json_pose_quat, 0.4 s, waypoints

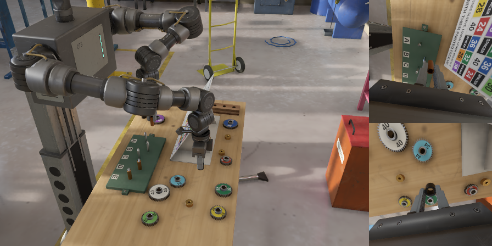R 586 -78 115, 0 0 -100, -11 99 0, 26. L 321 82 178, 0 1 -100, 100 7 0, 16. Base. Camera 844 -1042 988, -26 78 -56, 95 30 -2
{"right": {"position": [0.586, -0.078, 0.115], "rotation": [0.001, 0.057, -0.998, 0.002], "gripper": 0.026}, "left": {"position": [0.321, 0.082, 0.178], "rotation": [0.003, -0.682, -0.732, -0.003], "gripper": 0.016}, "base": [0.000, 0.000, 0.000]}

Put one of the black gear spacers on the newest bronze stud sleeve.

{"right": {"rotation": [0.000, 0.057, -0.998, 0.002], "gripper": 0.000}, "left": {"position": [0.290, -0.014, 0.154], "rotation": [0.001, -0.681, -0.733, -0.001], "gripper": 0.000}}
